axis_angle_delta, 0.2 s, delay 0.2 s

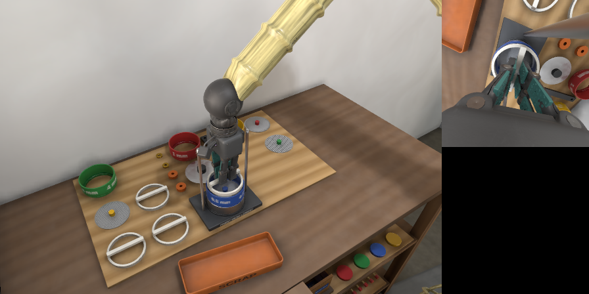R 712 -39 129, 0 0 -100, 88 -48 0, 9. Base. Camera 424 496 748, 37 -66 -65, -88 -47 -3

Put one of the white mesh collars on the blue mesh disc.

position: 0.0 0.0 -0.4; rotation: 0.17 -0.98 0.05 0.1; gripper: 0.0
base: 0.0 0.0 0.0
